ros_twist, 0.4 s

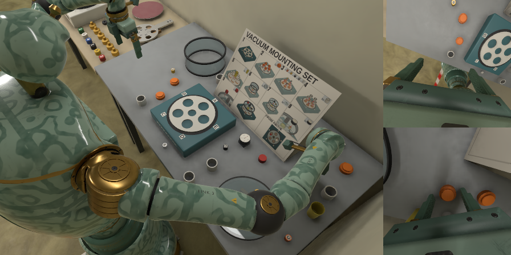R 548 -494 28, 0 -1 -100, 92 39 -1, 62. L 431 221 263, 1 0 -100, 0 -100 0, 110. Base. Camera 60 -524 842, 38 45 -81, 71 -71 -6

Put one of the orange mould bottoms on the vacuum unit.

right_twist: {linear: {x: 0.001, y: -0.001, z: -0.011}, angular: {x: 0.00, y: 0.00, z: 0.00}}
right_gripper: {position: 0.062}
left_twist: {linear: {x: 0.000, y: 0.000, z: 0.000}, angular: {x: 0.00, y: 0.00, z: 0.00}}
left_gripper: {position: 0.110}
cmd_vel: {linear: {x: 0.000, y: 0.000}, angular: {z: 0.000}}
